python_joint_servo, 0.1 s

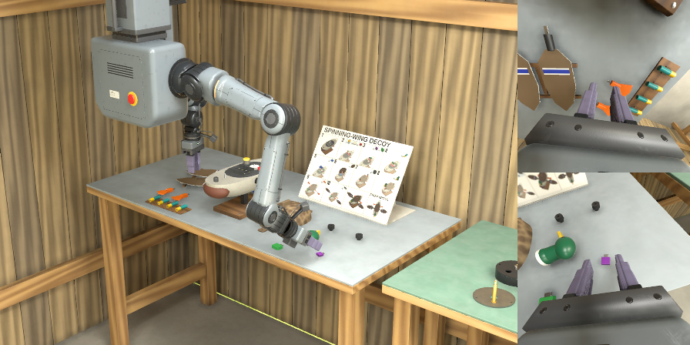R joints 16 84 -122 93 68 -14 -90, 188 -591 854, 77 -13 -62, -17 -99 0, 42. L joints 90 24 -125 118 -58 -16 -75, 331 121 913, 0 0 -100, -96 -26 0, 27. Torso joints 766. Base. Camera -1668 -2050 1941, 70 64 -34, 67 -74 -1
right.servo_j([0.284, 1.463, -2.130, 1.617, 1.193, -0.236, -1.570])
right.gripper.move(0.042)
left.servo_j([1.565, 0.420, -2.183, 2.058, -1.018, -0.282, -1.314])
left.gripper.move(0.027)
torso.move(0.766)
base.move(0.000, 0.000, 0.000)

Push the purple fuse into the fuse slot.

right.servo_j([0.285, 1.445, -2.120, 1.617, 1.185, -0.286, -1.553])
left.servo_j([1.566, 0.421, -2.183, 2.058, -1.017, -0.282, -1.315])
